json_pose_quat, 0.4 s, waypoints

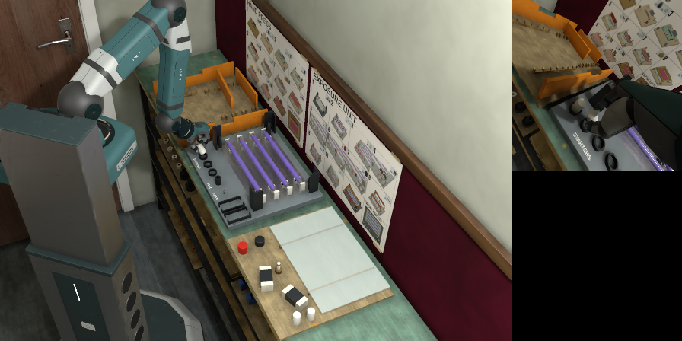R 426 -154 887, 9 -1 -100, 88 -46 8, 7, tips 15 32 124, 15 63 126, 7 45 62. Base. Camera -989 -807 2225, 70 22 -68, 31 -95 0
{"arm": {"position": [0.426, -0.154, 0.887], "rotation": [0.027, 0.855, 0.517, 0.038], "gripper": 0.007, "thumb": [0.015, 0.032, 0.124], "index": [0.015, 0.063, 0.126], "middle": [0.007, 0.045, 0.062]}, "base": [0.000, 0.000, 0.000]}

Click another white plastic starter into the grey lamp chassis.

{"arm": {"position": [0.425, -0.157, 0.888], "rotation": [0.008, 0.897, 0.425, 0.118], "gripper": 0.000, "thumb": [0.016, 0.041, 0.122], "index": [0.017, 0.053, 0.123]}}
